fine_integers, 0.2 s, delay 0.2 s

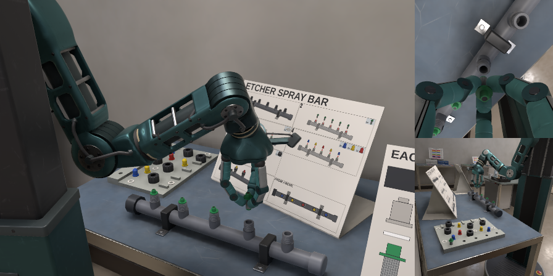R 119 -370 133, 0 0 -100, -94 35 0, 7, tips 0 -12 152, 10 6 152, -10 6 152. Base. Camera -610 -416 556, 92 15 -37, 14 -99 -6
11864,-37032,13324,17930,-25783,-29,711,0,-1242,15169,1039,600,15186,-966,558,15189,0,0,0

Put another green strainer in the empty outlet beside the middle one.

11765,-36949,11862,17937,-25771,-26,0,0,-749,14956,437,99,14791,-365,57,14790,14,3,1
